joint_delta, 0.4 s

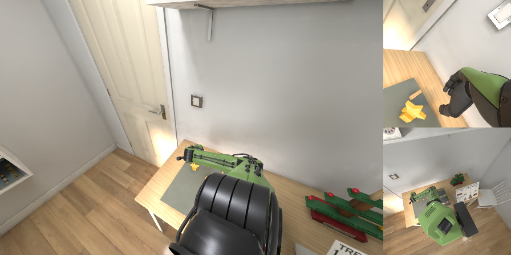R joints -16 51 93 -79 77, 322 -584 124, -21 -25 -94, 37 -91 16, 32, tips 15 24 125, 24 70 125, 6 71 126, -10 40 66. Torso joints 835. Base. Head -60 39. Camera 92 -75 822, 39 -68 -63, -87 -49 0

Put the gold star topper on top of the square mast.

R579440499435424501t500500500i500500500m500500500r500500500 B500500500 E500500
